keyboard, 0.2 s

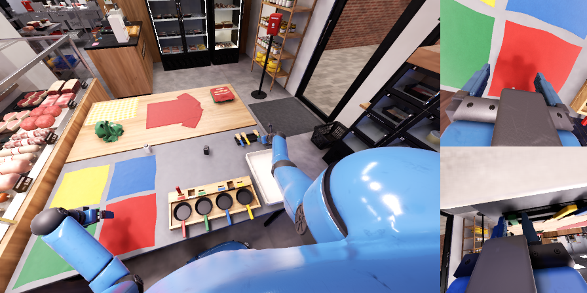R 300 789 728, -18 75 64, -96 0 -28, 33. L -536 702 166, -10 97 24, 93 0 37, 94. Base. Camera 820, 0 77 64, 100 0 0

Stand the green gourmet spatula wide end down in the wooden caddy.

R> a1 f5 w1
